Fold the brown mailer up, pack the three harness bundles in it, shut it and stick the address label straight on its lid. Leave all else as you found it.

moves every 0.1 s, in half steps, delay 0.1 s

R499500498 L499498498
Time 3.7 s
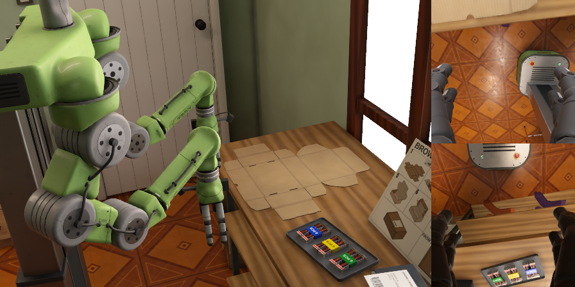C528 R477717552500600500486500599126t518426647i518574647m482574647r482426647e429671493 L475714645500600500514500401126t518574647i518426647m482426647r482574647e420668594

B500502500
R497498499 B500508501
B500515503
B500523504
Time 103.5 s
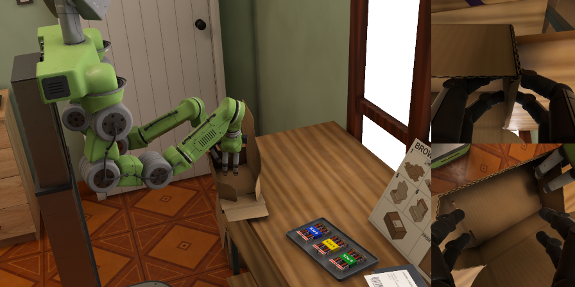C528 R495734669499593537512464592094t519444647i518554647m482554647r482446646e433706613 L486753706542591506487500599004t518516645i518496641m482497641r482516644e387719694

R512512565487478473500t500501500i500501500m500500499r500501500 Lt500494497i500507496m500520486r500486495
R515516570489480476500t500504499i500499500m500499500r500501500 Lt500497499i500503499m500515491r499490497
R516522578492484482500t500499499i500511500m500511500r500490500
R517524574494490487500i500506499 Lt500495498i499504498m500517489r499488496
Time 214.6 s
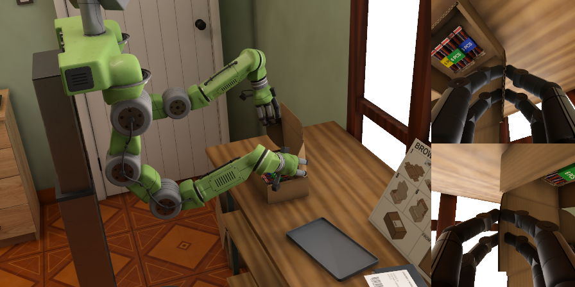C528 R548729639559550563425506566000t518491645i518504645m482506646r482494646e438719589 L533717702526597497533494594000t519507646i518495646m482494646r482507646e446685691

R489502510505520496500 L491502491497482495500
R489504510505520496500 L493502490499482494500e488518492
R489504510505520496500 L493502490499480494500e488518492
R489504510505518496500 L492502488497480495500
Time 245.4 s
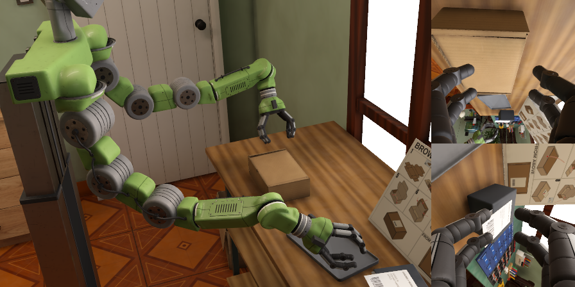C528 R568733522585551487552415509030t518477646i518523647m482523647r482477647e442706558 L538728692515587452597497526075t518546647i518455647m482455647r482545646e455678697

R489508452506502495500
R495502476
hold
hold
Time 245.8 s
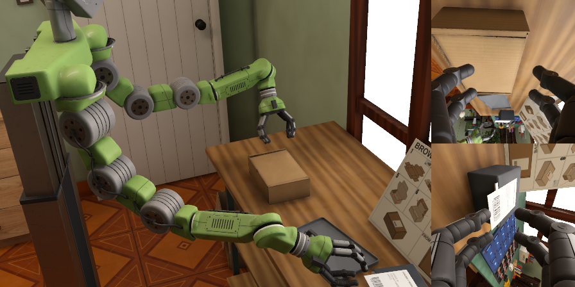C528 R566735513586549488550414505030t518477646i518523647m482523647r482477647e443706555 L538727692515587452597497526075t518546647i518455647m482455647r482545646e455678697

R496496502
hold
hold
L496498500
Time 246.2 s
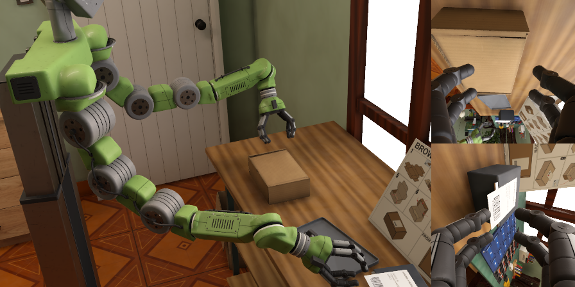C528 R566734513586549488550414506030t518477646i518523647m482523647r482477647e442706555 L538727692515587452597497526075t518546647i518455647m482455647r482545646e455678697

R496498502
hold
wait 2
R508514498501500493500t500501499i500497499m500497499r500503499
R518532496502500486500t500506498i500490497m500491497r500510497
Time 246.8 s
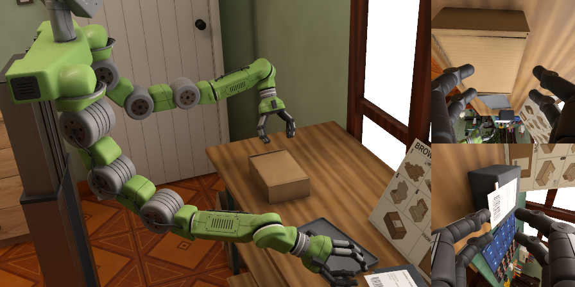C528 R566734513587549488549413506030t518477646i518523647m482523647r482477647e443706555 L537727692515587452597497526075t518546647i518455647m482455647r482545646e455678697

R522542494502500481500t500501500i500497499m500497499r500503499 L497498499
R523540494501500482500t500505499i500492498m500493498r500508498
R522530496501500488500t500501502i500501502m500501502r500499502
R521516497t500501500i500498500m500498500r500502500
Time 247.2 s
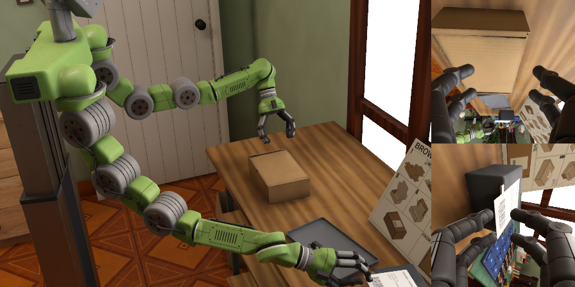C528 R572743512592538489539408504019t518481645i518516645m482516645r482484645e446707553 L538727691515587452597497526075t518546647i518455647m482455647r482545646e454678697

R522508499499500498500t500506498i500490497m500491497r500509497
R519506498t500500501i500502501m500501501r500498501
R511502499t500499501
hold
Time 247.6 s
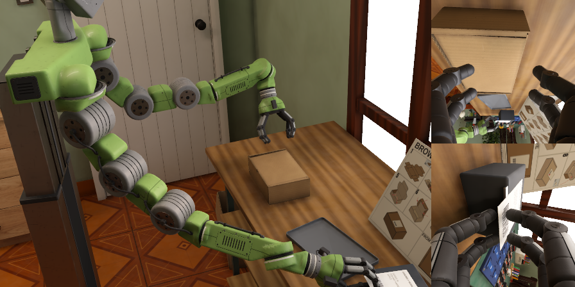C528 R576746511592537489537407504013t518484646i518513645m482513645r482487645e451704551 L537727692515587452597497526075t518546647i518455647m482455647r482545646e454678697

hold
Rt500503500i500497500m500498500r500502500
Rt500505500i500495500m500495500r500505500
Ri500495500
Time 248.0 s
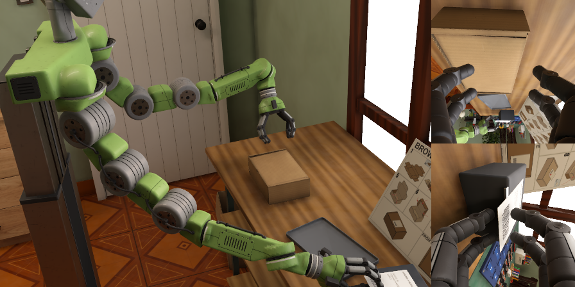C528 R577746511592537489538407504017t518483646i518516647m482516646r482483647e451704551 L537727691515587452597497526075t518546647i518455647m482455647r482545646e454678697

Rt500505500i500495500m500495500r500505500
Rt500505500i500495500m500495500r500505500
Rt500505500i500495500m500495500r500505500
Rt500505500i500499500m500495500r500505500
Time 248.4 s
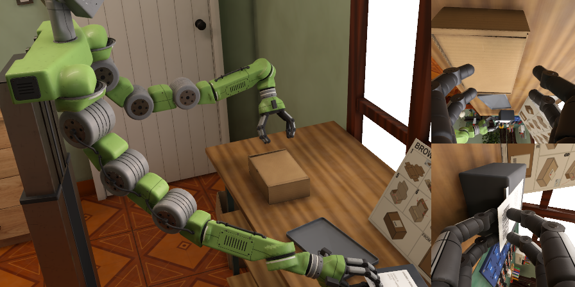C528 R577746511592537489538407504006t518490646i518511647m482510647r482489647e451704551 L537727691515587452597497526075t518546647i518455647m482455647r482545646e454678697

Rt500505500m500495500r500505500
Rt500501499i500496498m500498499r500502499
Rt500504498i500489496m500492496r500508496
Rt500508495i500481492m500485492r500515492
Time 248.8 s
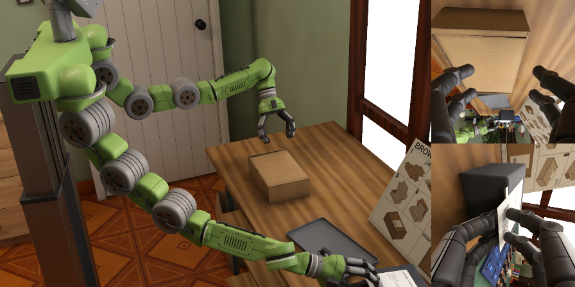C528 R577746511592537489538407504001t518494646i518511647m482507647r482492647e451704551 L537727691515587452597497526075t518546647i518455647m482455647r482545646e454678697

Rt500512494i500477489m500480489r500520489
hold
Ri500479489
Rt500511494m500482490
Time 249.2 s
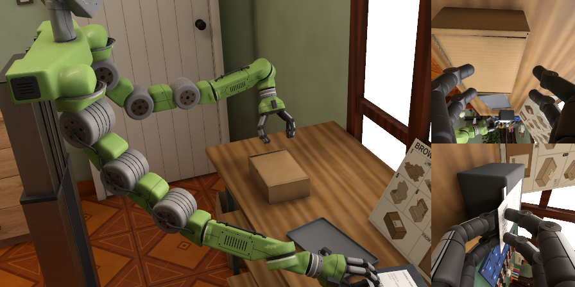C528 R577745511592537489537407504000t518495645i518508646m482506645r482494646e451704551 L537727692515587452597497526075t518546647i518455647m482455647r482545646e454678697

hold
hold
R496484502501500497500
R501466502501500493500
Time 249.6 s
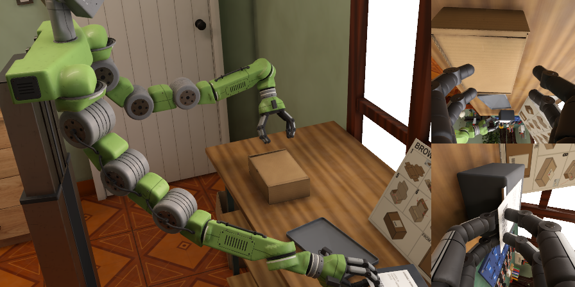C528 R577745511592536489537407504000t518496645i518508646m482505645r482494646e451704551 L538727692515587452597497526075t518546647i518455647m482455647r482545646e454678697

R503454503501500488500
R507438501500500487500i500484492r500517491
R507422501501500484500t500516492i500491495m500483491
R503412505501500484500i500495498r500516492
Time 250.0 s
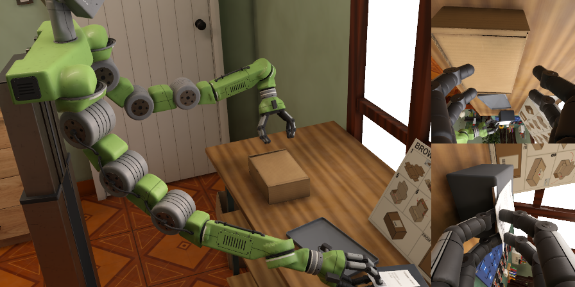C528 R578737512595531490531405503000t518489647i518500643m482506645r482494645e450704552 L538727691515587452597498526075t518546647i518455647m482455647r482545646e454678697

R494426529500500491500t500518491i500493497
R497440556i500490496r500517491
R499464584499498503500
R501482603498496510500t500514492i500487494m500482490
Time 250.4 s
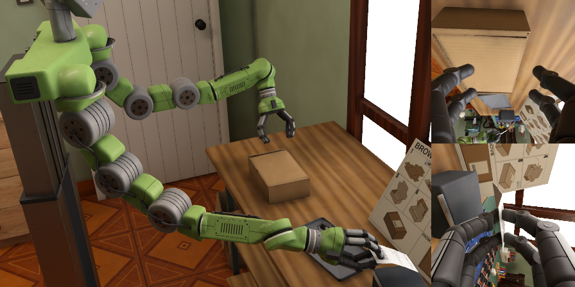C528 R579721520596525490525403503000t519494646i518505645m482506645r482494645e447705557 L537727691515587452597497526075t518546647i518455647m482455647r482545646e454678697

R503486611497496512500 L498498501
R503486611495498513500
R500488610496498515500
R499488611498498514500
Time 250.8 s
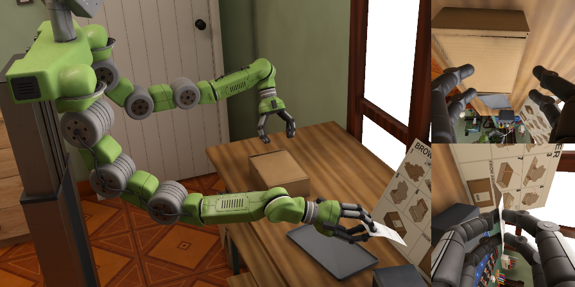C528 R580719543594534491534406507000t519494646i518504644m482506645r482494645e446704567 L537727692515587452597497526075t518546647i518455647m482455647r482545646e454678697

R495490608499498512500
R493490609498496510500t500515492i500488495
R487492610499496507500
R480494609
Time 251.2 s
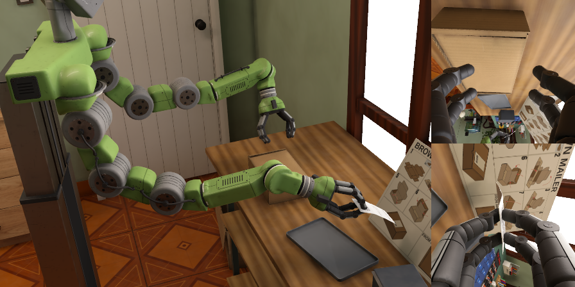C528 R579717567591541492542410509000t519494646i518505645m482506645r482494645e445703576 L537727692515587452597497526075t518546647i518455647m482455647r482545646e454678697

R474498607501498502500
R473498607501496502500
R472500606
R472498606502498499500
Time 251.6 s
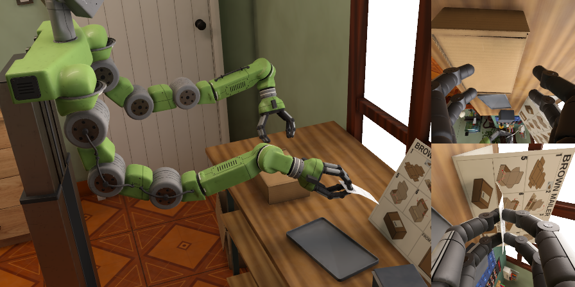C528 R574717590590543494543410509000t519494646i518505645m482506645r482494645e442705584 L537727692515587452597497526075t518546647i518455647m482455647r482545646e454678697

R470498606502496499500
R468500603
R460502600502496499500
R453504599501496497500t500515491i500489496
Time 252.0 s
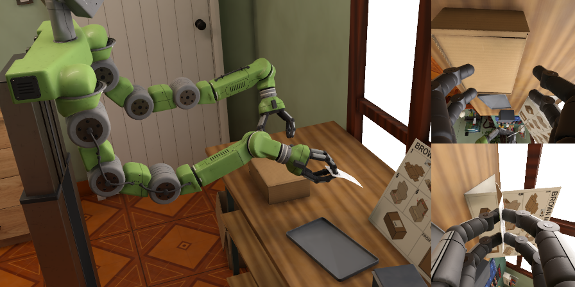C528 R568717613590542496543410510000t519494646i518505645m482506645r482494645e438705592 L537727692515587452597497526075t518546647i518455647m482455647r482545646e455678697

R444508594502496495500
R437512587502498495500
R430512583504498494500
R428514582503498492500
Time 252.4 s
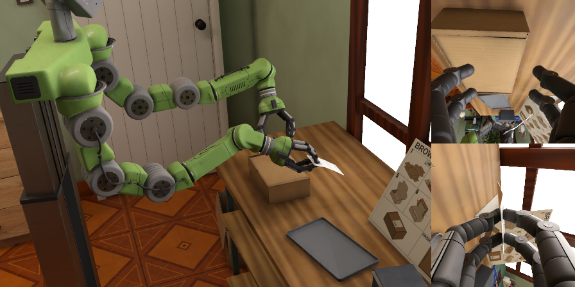C528 R555719634592539498539409509000t519495645i518506645m482506645r482495645e431709597 L537727692515587452597497526075t518546647i518455647m482455647r482545646e455678697

R428514582503496492500i500487494
R427516580503496492500
R431512578503498492500
R433514575501498493500
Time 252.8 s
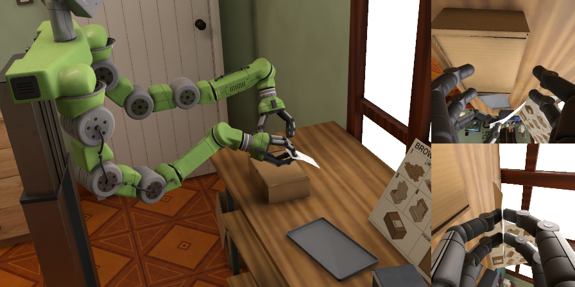C528 R540723652594534501534406508000t519495645i518506646m482506645r482495645e423712601 L537727692515587452597497526075t518546647i518455647m482455647r482545646e455678697

R446510560502498495500
R461508540503498497500
R481502520
hold
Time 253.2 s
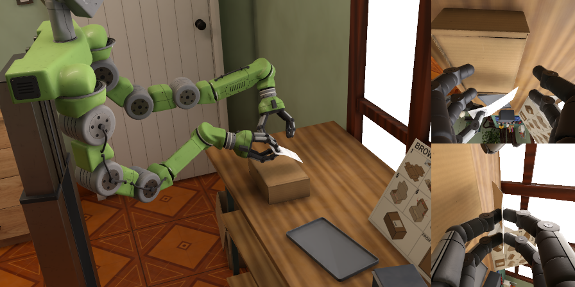C528 R530725664595531502530405507000t519495645i518506646m482506645r482495645e420713604 L537727692515587452597497526075t518546647i518455647m482455647r482545646e455678697

hold
hold
hold
hold
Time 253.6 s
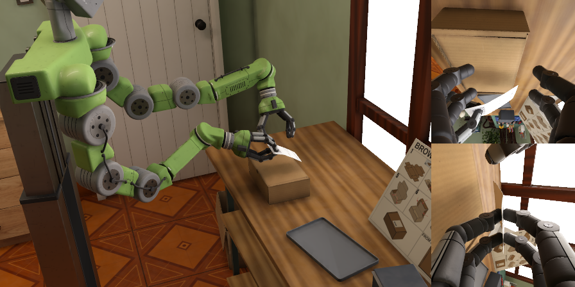C528 R530725664595531502530405507000t519495645i518506646m482506645r482495645e421713604 L537727692515587452597497526075t518546647i518455647m482455647r482545646e455678697

hold
R498498496
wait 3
R494516496498500501500
R489534496499500503500 L500498496
R487542495498500505500 L507500481
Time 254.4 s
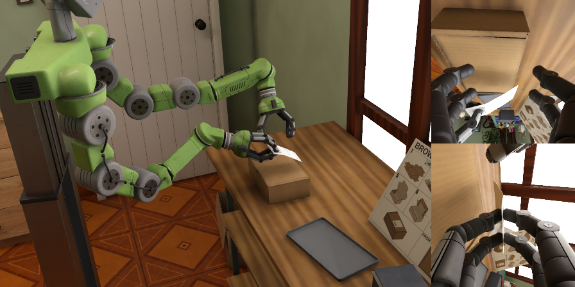C528 R530727663595531502531405508000t519495645i518506646m482506645r482495645e420714603 L537727692515587452597497526075t518546647i518455647m482455647r482545646e455678697

R488538497499502507500 L516502464
R489534496498502514500 L525506444
R489528496496500520500 L534508431
R489516494495500518500 L537508428
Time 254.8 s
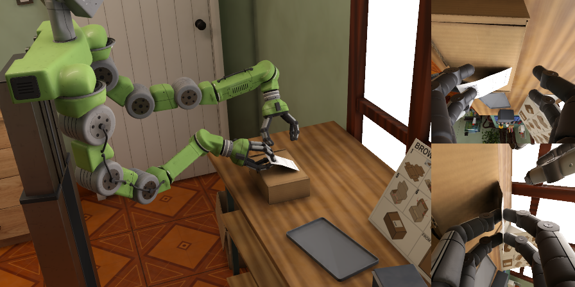C528 R527736663592539501539408509000t519495645i518506646m482506645r482495645e420714603 L542729683515587452597498525075t518546647i518455647m482455647r482545646e459677692

R487508495497500512500 L535506433
R490502498499500507500 L526504446
L515502462
L507500481
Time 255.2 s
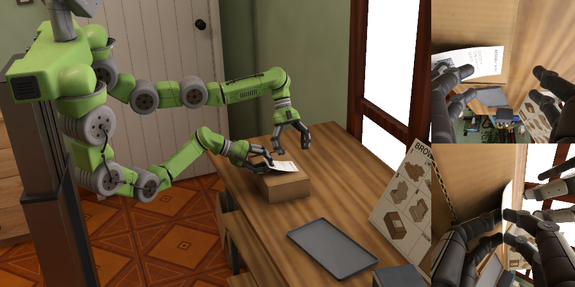C528 R525738662589546500546412511000t519495645i518506646m482506645r482495645e420713603 L549730670514587452597498525075t518546647i518455647m482455647r482545646e464674687

hold
L497498497
hold
R498498496500498500500
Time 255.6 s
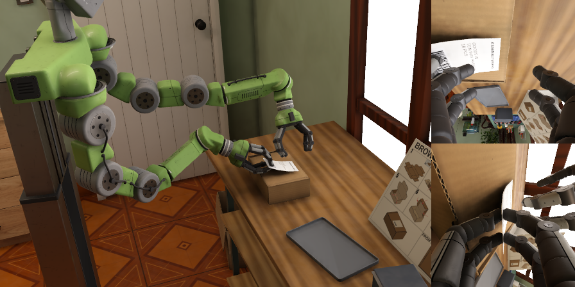C528 R525738663589546500546412511000t519495645i518506646m482506645r482495645e420713604 L550731669515587452597498526075t518546647i518455647m482455647r482545646e464674687

R498496496500496500500
R498496496500494500500 L497498499500502500500
R499498498500496504500
R501500497499498512500 L497500497
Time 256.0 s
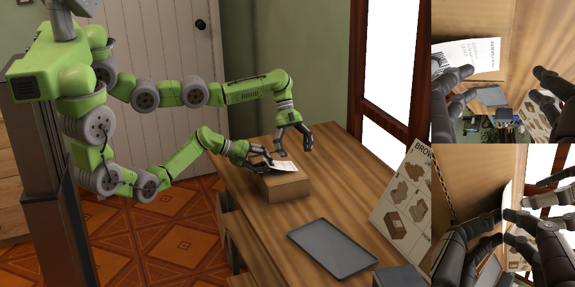C528 R525738662588547502546412513000t519495645i518506646m482506645r482495645e420713602 L550731669514587452597498525075t518546647i518455647m482455647r482545646e464673687

R502500499495498518500 L492510488
R502502499494500520500 L488522479
R502500499496500515500 L486528480
R502500499497500512500t500515491 L490524487
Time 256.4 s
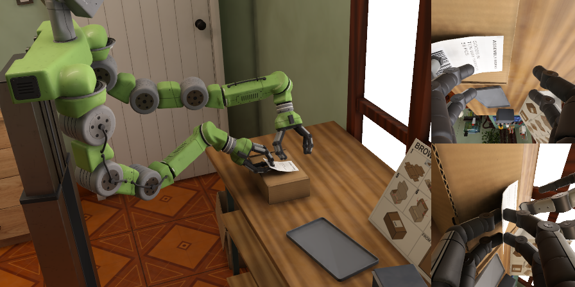C528 R526738663582557501556419516000t519495645i518506646m482506645r482495645e423710605 L549734667514587452597498525075t518546647i518455647m482455647r482545646e463677686

L494520492
L496520495
L497520499
L495522498
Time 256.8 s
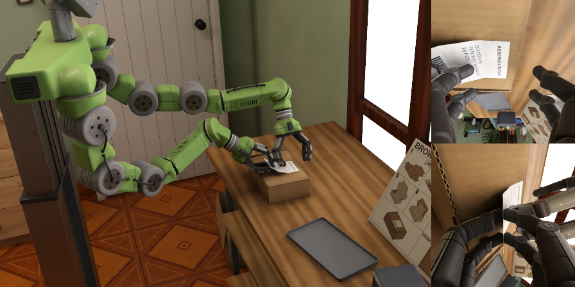C528 R526739663580561501560422517000t519495645i518506646m482506645r482495645e424709606 L548738665514586452597498525076t518546647i518454646m482455647r482545646e463678685

L495520498
Rt500511494i500490496m500486493r500513494 Li500502501
Rt500504498i500497499m500495498r500504498
Rt500499500i500501500m500501500r500499500 L493516499501500497500i500503502
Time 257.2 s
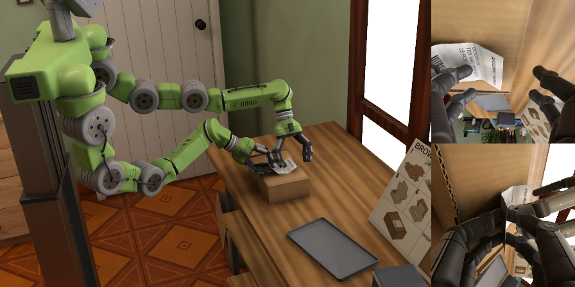C528 R526740663579561501560422517000t519495645i518506646m482506646r482494645e424709606 L549739665514587452597499525077t518546647i518453645m482455647r482545646e464677685

Rt500499500i500501500r500499500 L493516499
Rt500499500i500502500m500502500r500499500
Rt500500499i500503500m500503500r500500499 Li500504502
Rt500497498i500507500m500507500r500496498 Li500505502
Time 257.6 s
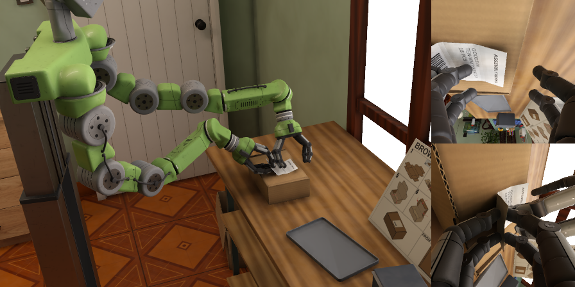C528 R526740663579561501560422517002t519490647i518508646m482507646r482490647e424709606 L548740666514587452597499525077t518546647i518452646m482455647r482545646e463678685

Rt499494498i500508500m500508500r500494498
Rt499494499m500507501r500494499 Li500505502
Rt499495500i500506501m500505501r500496499 Li500506502
Ri500506501
